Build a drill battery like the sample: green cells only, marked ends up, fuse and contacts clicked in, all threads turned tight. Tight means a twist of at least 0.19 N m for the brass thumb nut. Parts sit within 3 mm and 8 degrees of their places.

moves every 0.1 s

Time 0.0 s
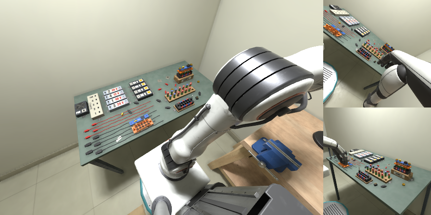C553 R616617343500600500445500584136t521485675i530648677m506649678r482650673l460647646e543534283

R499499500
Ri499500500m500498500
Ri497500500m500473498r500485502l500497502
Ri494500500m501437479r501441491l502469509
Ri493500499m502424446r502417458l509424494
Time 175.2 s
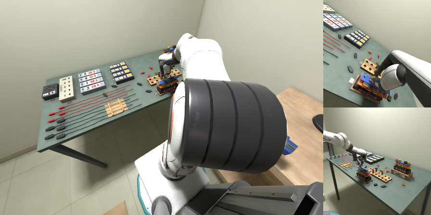C554 R504609396495599509456489589000t521554676i523578678m509564589r485560580l469560572e514525263

hold
hold
hold
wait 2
R500500500
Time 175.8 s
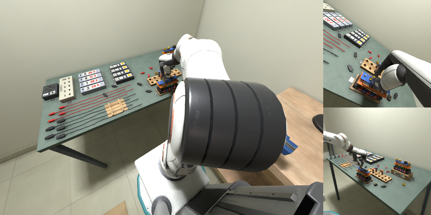C554 R505609396496599510456490589000t521554676i523578678m509564589r485560580l469560572e514525264

hold
hold
R498500500499500497500
R496501500497500492500
R494501500495500488500
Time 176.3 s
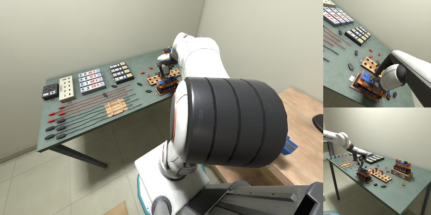C554 R504610396504600506455496589000t521554676i523578678m509564589r485560580l469560572e515525264

R493501500494500486500
R495501501495500489500
R499502502498500495500
R501503502
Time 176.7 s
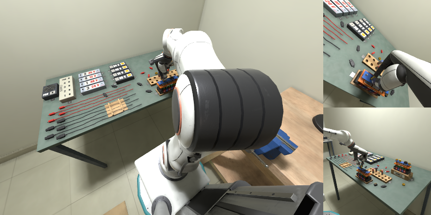C554 R503611397516599501456507589000t521554676i523578678m509564589r485560580l469560572e516525268

R501503502
R501503502500500500500
R501503502t504519493i503482493r500501499
R500503501
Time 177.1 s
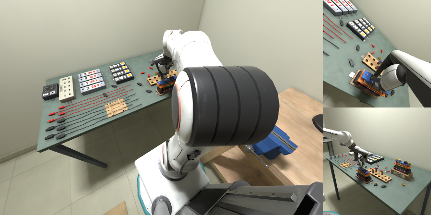C554 R504612398516599501456507589000t522554676i523577678m509564589r485561580l469560572e516525269

R500499499
R500499499
hold
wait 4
R500501500
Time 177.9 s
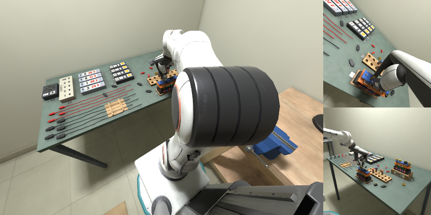C554 R503612397516599501456507589000t522554676i523577678m509564589r486561579l469560572e516525269

R500502501
R500500500
hold
hold
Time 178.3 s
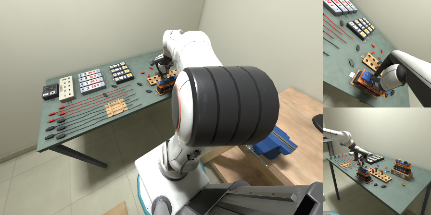C554 R503612398516599501456507589000t522554676i523577678m509564589r486561579l469560572e516525269

hold
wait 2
R499500499
R498500500500500499500
hold
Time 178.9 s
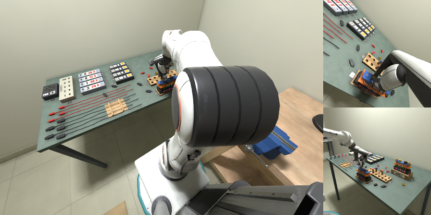C554 R503612397517599501456507589000t522554676i523577678m509564589r486561579l469560572e516525269

R499500500500500501500
R501501499502500506500
R504502498505500511500
R507503496506500514500
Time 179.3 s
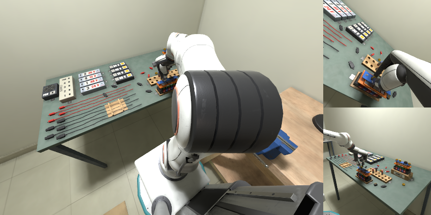C554 R503612397507600505455499589000t522554676i523577678m509564589r486561579l469560572e516525267

R508504496507500514500
R506504498505500509500
R503503499
hold
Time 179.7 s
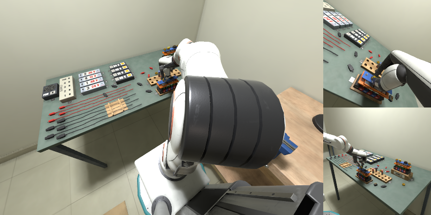C554 R504612397496599511456488589000t522554676i523577678m509564589r486561579l469560572e514525264

hold
R501505500t504527489i505474488
R501506500t504530488i505471487
R501507500
R500509500i505471487
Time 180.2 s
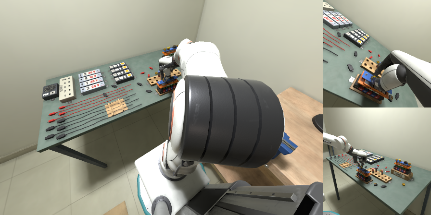C554 R505613397496599511456488589000t523555676i526577678m509564589r486561579l469560572e514525265

R500511499i503470486
R500512499t502530488
R501512500499500500500
hold
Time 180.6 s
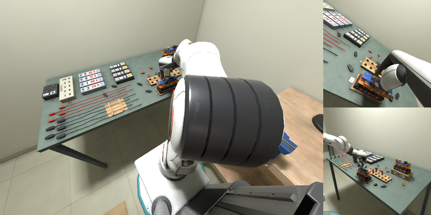C554 R504613397495599511456488589000t522555676i524577678m509564589r486561579l469560572e514525265

hold
R501514500t504537483i507463481
R501515500t504538482i507462480
R500517500t504539482
R500518500
Ri507461480
R501519500
hold
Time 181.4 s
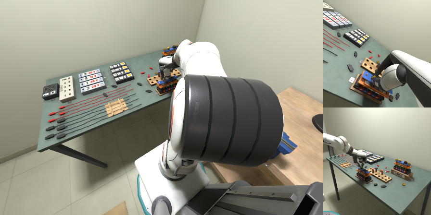C554 R504613398495599511457488589000t522556676i524577678m509564589r486561579l469560572e514525265

hold
R500520500t505540481i508459478
R500522500t505541480
R500523500
R500525500
hold
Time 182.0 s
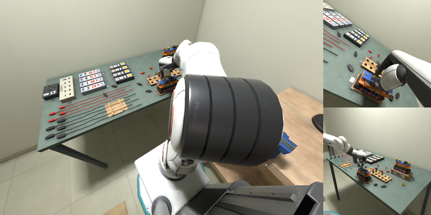C554 R504613398495599511457488589000t522557675i523578678m509564589r486561579l469560572e514525266

hold
R500511501t504531487i506467485
R501500501t501511496i502488496
R501498500t500500499i500501500
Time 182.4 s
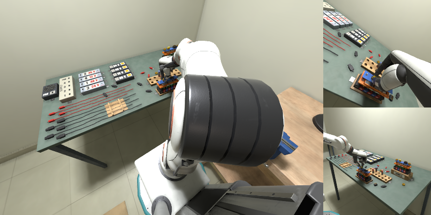C554 R505612397496599510456489589000t522555676i523578678m509564589r486561579l469560572e515525265

Rt500500499
Rt500500499i500502500
Rt500499500i499502500
R500499500t500496500i499504499m500499502r500499502l500499502
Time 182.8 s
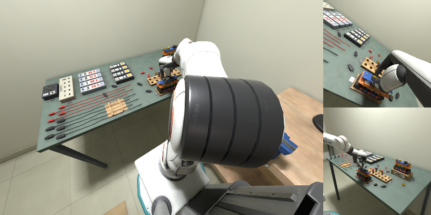C554 R505612397496599510456489589000t522553675i523581678m509564589r486561579l469560572e514525264

Rt500495501i499505500m500501505l500500504
Rm500500507r500497508l501498505
Rm500498511r500498506l502497508
Rl501497506
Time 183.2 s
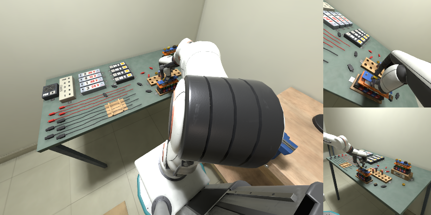C554 R505612397496599510456489589005t521548676i522586678m509562600r486558587l469556580e514525264

Rm499500503r500500503l500500502
Rt500496501i500503500m499500503r500500503l500500503
R500499500t500491501i499508500r500500503
R500496500t500489500i499510500m500500503r500500503
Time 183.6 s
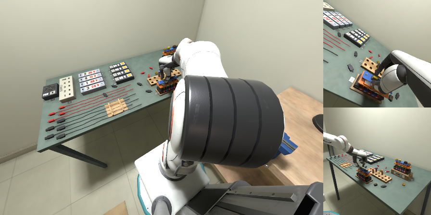C554 R505612397496599510456489589013t521542677i522591678m509562604r486558591l469556584e514525264

R501486501i499508500m500500502r500500503l501499501
R503477502500501500500
R507479504500506500500r500499502
R511488506500511500500
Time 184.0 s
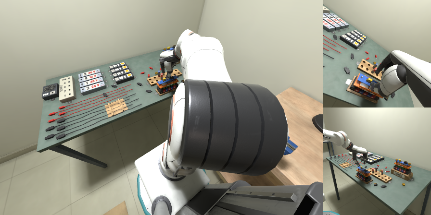C554 R507604398496599510462489592021t521537676i522596678m509562606r486557594l470555584e514525263

R512496507500515500500
R512499507500518500500
R512501507500519500500
R512501508500518499500
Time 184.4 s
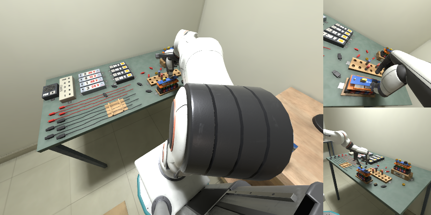C554 R512604401498599510487489599022t521537676i522596678m509562606r486557594l470555584e515525262

R511502508500518499500i500501500
R512502508500518499500
R512502507500518499500
R512502507500518499500
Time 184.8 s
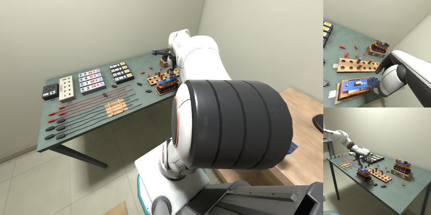C554 R518605405500600510514490598022t521536676i522597678m509562606r486557594l470555584e515525263

R512502508500518499500
R512502508500519499500
R512503508499519499500
R512503508499518499500
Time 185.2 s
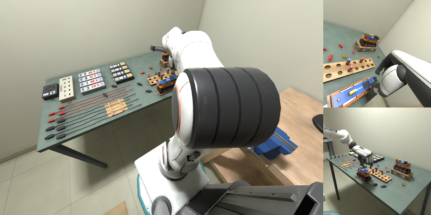C554 R523606408503600509541491591022t521536676i522597678m509562606r486557594l470555584e516525269

R512502508500518499500
R512502508500518499500
R512502508500518499500
R512502508499518500500
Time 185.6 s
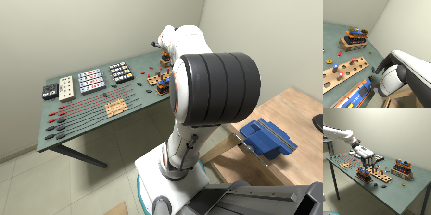C554 R529607411505600508564491576022t521536676i522597678m509562606r486557594l470555584e516524276

R513503507499519500500
R513503508499519499500
R512503508499518499500
R512503508499518499500
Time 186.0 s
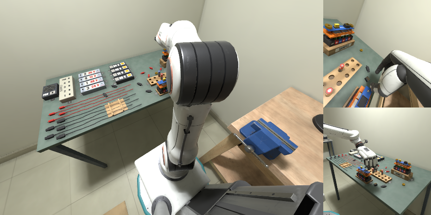C554 R534608415506600505583492555022t521536676i522597678m509562606r486557594l470555584e515525287

R512503507499518500500
R512502507499518500500
R513503507499518499500
R512506507499517499500
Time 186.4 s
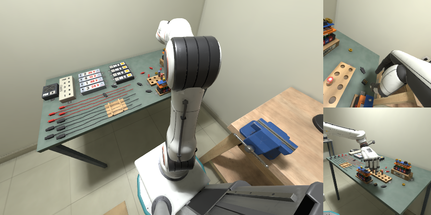C553 R539613422507600502595493531022t521536676i522597678m509562606r486557594l470555584e514532303

R511511507500515500500
R510518506500512500500
R507531504
R503541501
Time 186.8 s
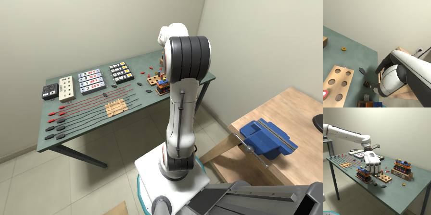C553 R542621424507600501598493518022t521536676i522597678m509562606r486557594l470555584e514536313

R501540499500500500500
R500531498
R500516499
hold
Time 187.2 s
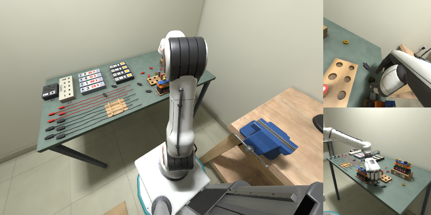C553 R543635424507600501598493517022t521536676i522597678m509562606r486557594l470555584e513537317

R500498499
hold
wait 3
R500499498
hold
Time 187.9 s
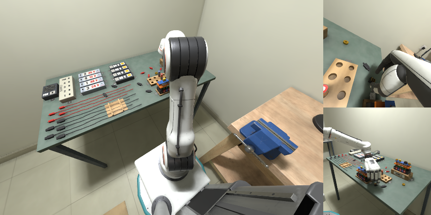C553 R543635424507600501598493518022t521536676i522597678m509562606r486557594l470555584e513537316

R500499499
hold
hold
R500500498500501500500
R500502497500502500500
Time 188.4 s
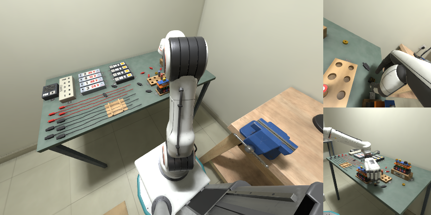C553 R543635424507600501598493516022t521536676i522597678m509562606r486557594l470555584e513537316

R500504497500502500500
R500504498
R500504499500501500500
R500504499
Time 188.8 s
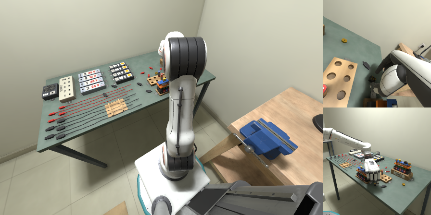C553 R543637423507600500599493514022t521536676i522597678m509562606r486557594l470555584e513538317

R500504499
R500503499
R500504499
R500504499
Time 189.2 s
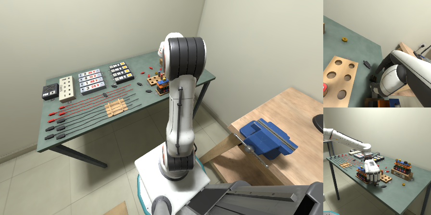C553 R543639423507600500599493515022t521536676i522597678m509562606r486557594l470555584e513538318

R500504499
R500504499
R500504499
R500499499
hold
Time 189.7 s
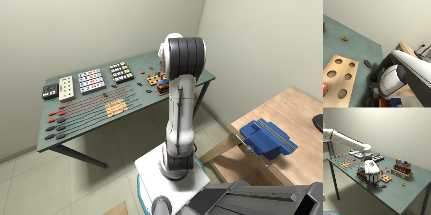C553 R543640423507600500599493514022t521537677i522597678m509562606r486557594l470555584e513538318

Rt500499501
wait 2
Rt500499500
Rt500502500i499499500
Rt500506500i499495500
Ri500495500
Rt500506500i500494500
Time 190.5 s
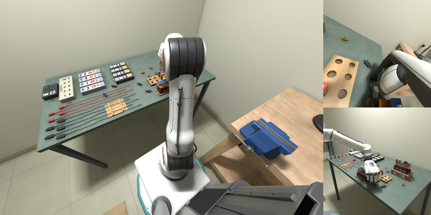C553 R543640423507600500599493514014t521542677i522593678m509562606r486557594l470555584e513538318

Rt500505500i500494500
Rt500505500i500494500
Rt500505500i501494500
Rt500505500i501494500
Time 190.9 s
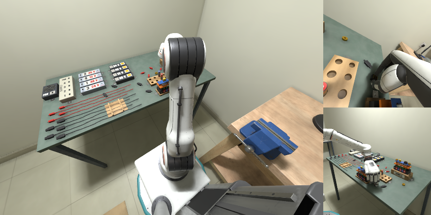C553 R543640423507600500599493515006t521547677i522586679m509562606r486557594l470555584e513538318

Rt500502499i500497499
Rt500508497i501492497m500500498r500501498l501501499
Rt501514495i502486495m500499495r500500496l501501496
Rt502519494i503483494r500500496
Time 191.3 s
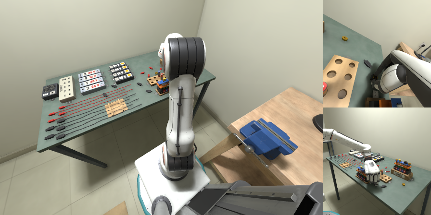C553 R543640423507600500599493514004t521548676i522584678m509562602r486557591l470556582e513538318

Rm500500495r500500496l501501496
Rt502517495m500500495r500500496l501501496
Rr500500496
Rm500500496r500501496l500501497
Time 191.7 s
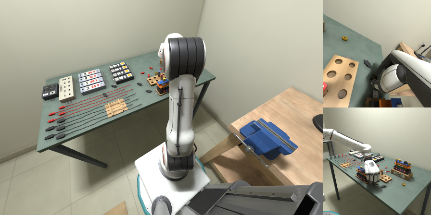C553 R543640423507600500599493514003t521548676i523584678m509562597r486557586l470557577e513538318

Rm500500496r500501496l500501497
hold
Rm500500496r499501496l500501497
hold
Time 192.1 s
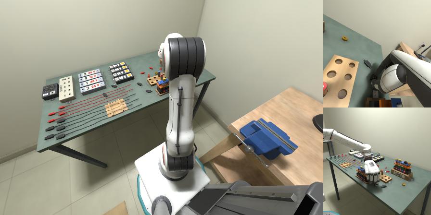C553 R543640423507600500599493514004t521548676i523584678m509562592r486558581l469559574e513538318

R500490499m500501496r499502498
R500477499
R499463499
R498453498m500501499r500502499l500500499
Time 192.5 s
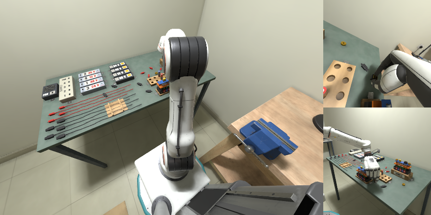C553 R542629423507600501599493515004t521548676i523584678m509563589r486560580l469559573e513537315

R495457496500496500500
R492470494500491500500
R491482493500487500500
R493490495500484500500
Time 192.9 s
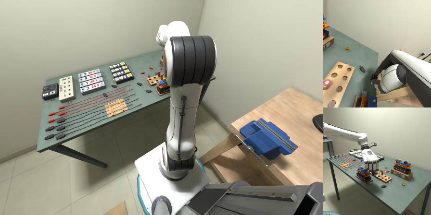C553 R539618421507600502596493526005t522548676i523584678m509564589r486561580l469559572e514533307

R494493495500482500500
R494494495500481500500
R494494495500481500500
R494495495500482500500
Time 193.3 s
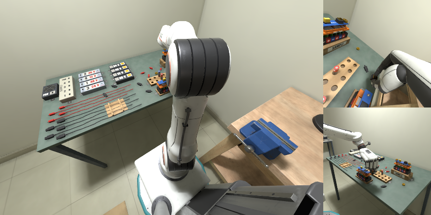C554 R537611416507600503584493555005t522548676i523584678m509564589r486561580l469559572e515526292

R494496494500482501500
R493496494500482501500
R493496495501482501500
R493496495501482500500
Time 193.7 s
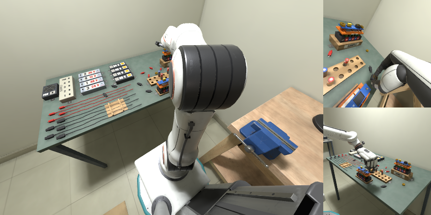C554 R534610414506600504565493575005t521548676i523584678m509564589r486561580l469559572e516525283

R494496494500482500500
R493496494500482501500
R493496495500481501500
R494497495500482501500
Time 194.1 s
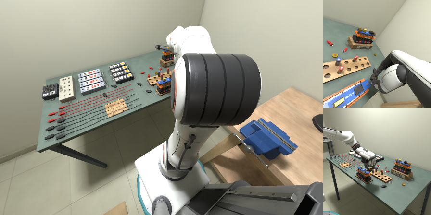C554 R531608412505600505545493589005t521548676i523584678m509564589r486561580l469559572e516524276

R494497495500482501500
R493497495501482501500
R493496495501482501500
R493496495500481501500
